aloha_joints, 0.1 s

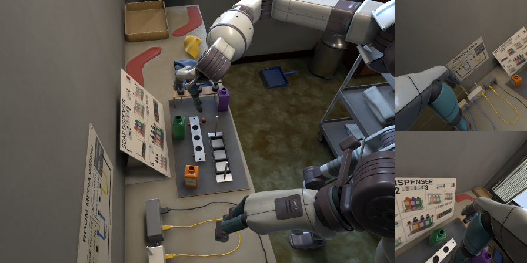R joints 105 38 -86 107 52 -110 116, 734 -160 278, 0 1 -100, 59 -80 -1, 119, tips 21 -13 152, 34 130 154, 9 130 155. L joints 71 74 -14 124 77 -98 37, 566 413 513, 0 0 -100, -100 0 0, 119, tips 21 13 152, 30 -130 154, 6 -130 154. Torso joints 489. Base. Camera 686 579 1054, 1 -59 -81, -100 -2 0
[1.237, 1.295, -0.239, 2.167, 1.336, -1.705, 0.642, 1.00, 0.021, 0.013, 0.152, 0.030, -0.130, 0.154, 0.006, -0.130, 0.154, 1.835, 0.663, -1.496, 1.860, 0.916, -1.916, 2.017, 1.00, 0.021, -0.013, 0.152, 0.034, 0.130, 0.154, 0.009, 0.130, 0.155, 0.489, 0.000, 0.000, 0.000]

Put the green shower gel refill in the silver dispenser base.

[1.239, 1.295, -0.238, 2.167, 1.337, -1.706, 0.643, 1.00, 0.021, 0.013, 0.152, 0.030, -0.130, 0.154, 0.006, -0.130, 0.154, 1.872, 0.633, -1.564, 1.808, 0.969, -1.919, 2.134, 0.92, 0.021, -0.005, 0.153, 0.034, 0.121, 0.155, 0.009, 0.122, 0.155, 0.488, 0.000, 0.000, 0.000]
